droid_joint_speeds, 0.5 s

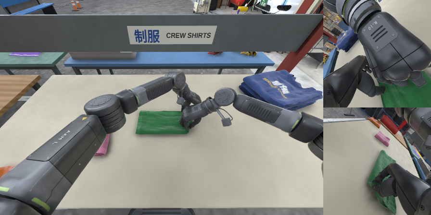R joints 69 49 -79 99 104 -56 -52, 437 -127 837, 0 7 -100, 0 100 7, 2, tips 14 35 125, 21 51 126, 7 53 125, -12 47 121, -28 49 109. L joints 77 -7 -81 44 96 -60 -47, 532 -155 833, 0 4 -100, 0 100 4, 56, tips 15 -11 124, 21 -82 125, 4 -82 126, -13 -82 122, -28 -84 109. Torso joints 268. Base. Head 0 45. Camera 104 -2 1355, 66 0 -75, 0 -100 0

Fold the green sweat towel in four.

[0.00, 0.00, 0.00, 0.00, 0.00, 0.00, 0.00, 1.00, 0.000, 0.000, 0.000, 0.000, 0.000, 0.000, 0.000, 0.000, 0.000, 0.000, 0.000, 0.000, 0.000, 0.000, 0.000, 0.08, 0.06, -0.08, 0.11, 0.09, 0.01, 0.06, 0.42, 0.000, 0.000, 0.000, 0.000, 0.000, 0.000, 0.000, 0.000, 0.000, 0.000, 0.000, 0.000, 0.000, 0.000, 0.000, 0.000, 0.000, 0.000, 0.000, 0.00, 0.00]
